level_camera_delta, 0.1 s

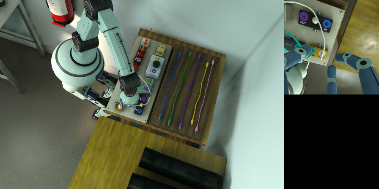R 26 1246 531, 1 100 0, -52 0 -85, 41, tips 0 -51 146, 15 8 147, -15 9 147. Base. Camera 2196, 7 90 43, 100 -8 0

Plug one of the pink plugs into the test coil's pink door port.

R552490520500484500501t500499500i500500500m500500500 B500500500
